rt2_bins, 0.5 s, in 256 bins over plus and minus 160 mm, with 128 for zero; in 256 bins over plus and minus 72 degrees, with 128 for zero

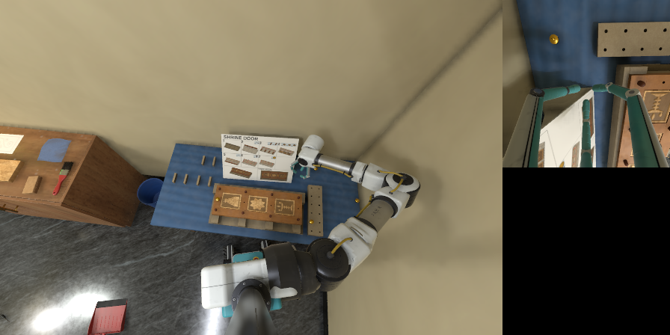R 497 -353 117, 0 1 -100, -70 71 1, 29, tips 0 -21 200, 18 11 200, -18 10 199. Base. Camera 36 -18 1232, 43 -5 -90, -13 -99 0

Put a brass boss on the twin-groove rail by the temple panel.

0 158 46 104 127 127 126 213 128 128 128 128 128 128 128 128 128 128 128 128
